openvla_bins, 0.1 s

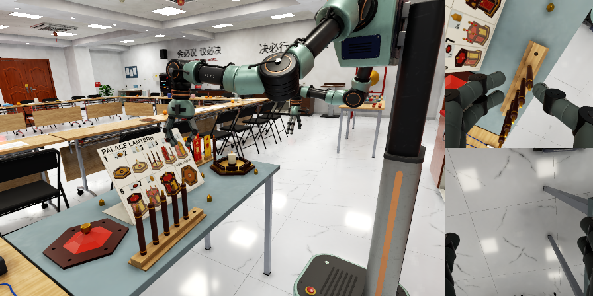R 441 -113 1509, 3 96 28, -64 24 -73, 126, tips 0 -75 146, 12 74 147, -12 74 147. L -143 -21 852, -5 95 30, 99 10 -14, 30, tips 0 24 145, 12 -23 147, -12 -23 147. Base. Camera 1249, -3 -96 -28

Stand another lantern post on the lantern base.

128 128 128 128 128 128 255 128 128 128 128 128 128 128 128 128 128 128 128 128 128 128 60 128 128 128 128 128 128 128 128 128 125 132 128
